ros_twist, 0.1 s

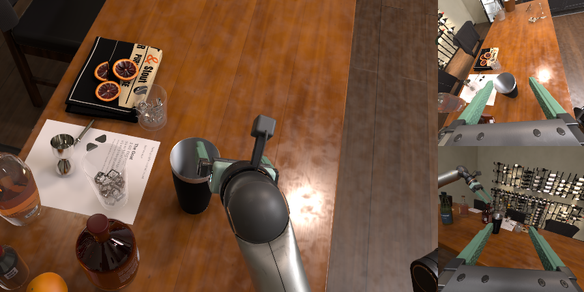R 396 -12 327, 47 88 -7, 88 -46 10, 80. L 441 430 300, 70 -33 -64, -54 -83 -16, 80. Camera 119 688 921, 45 -33 -83, -53 -85 5

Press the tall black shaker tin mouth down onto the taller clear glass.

right_twist: {linear: {x: 0.000, y: 0.000, z: 0.000}, angular: {x: 0.00, y: 0.00, z: 0.00}}
right_gripper: {position: 0.080}
left_twist: {linear: {x: 0.032, y: 0.051, z: -0.231}, angular: {x: -0.25, y: 0.07, z: -0.10}}
left_gripper: {position: 0.080}
